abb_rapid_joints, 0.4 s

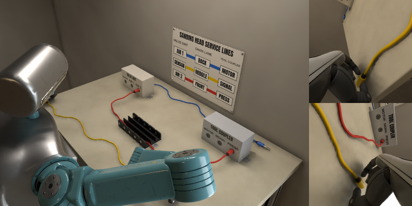R joints -43 135 36 142 42 -86 90, 454 -304 4, 1 -53 -85, 100 4 -1, 19, tips 16 23 106, 17 71 108, 6 43 74. L joints 134 138 -116 138 40 -71 7, 301 566 3, -9 45 -89, -98 -19 0, 14, tips 17 -27 107, 17 -68 108, 6 -44 74. Torso joints 169. Base. Camera 26 -692 774, 51 65 -56, 78 -62 0
T_ROB_R: MoveAbsJ [-43.3,134.8,36.4,141.8,42.2,-85.5,90.0], vmax, fine, tool0;
T_ROB_R: g_MoveTo 19.0;
T_ROB_R: Set_thumb [16.5,23.1,106.1];
T_ROB_R: Set_index [17.0,71.0,107.7];
T_ROB_R: Set_middle [6.3,43.3,73.8];
T_ROB_L: MoveAbsJ [134.5,138.3,-116.0,138.4,39.8,-70.6,6.8], vmax, fine, tool0;
T_ROB_L: g_MoveTo 14.1;
T_ROB_L: Set_thumb [17.0,-26.6,106.7];
T_ROB_L: Set_index [17.4,-67.7,107.8];
T_ROB_L: Set_middle [6.4,-43.6,74.0];
Set_torso [169.5];
Set_base [0.0,0.0,0.0];

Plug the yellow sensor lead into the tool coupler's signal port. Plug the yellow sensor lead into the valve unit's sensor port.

T_ROB_R: MoveAbsJ [-44.2,134.9,36.1,141.5,41.2,-85.5,90.4], vmax, fine, tool0;
T_ROB_R: g_MoveTo 18.2;
T_ROB_R: Set_thumb [16.9,25.5,106.1];
T_ROB_R: Set_index [17.0,68.4,107.5];
T_ROB_R: Set_middle [6.3,43.3,73.9];
T_ROB_L: MoveAbsJ [133.7,138.3,-116.6,138.2,39.1,-69.4,7.4], vmax, fine, tool0;
T_ROB_L: g_MoveTo 13.1;
T_ROB_L: Set_thumb [17.0,-29.1,106.7];
T_ROB_L: Set_index [17.4,-65.1,107.7];
T_ROB_L: Set_middle [6.4,-43.9,73.8];
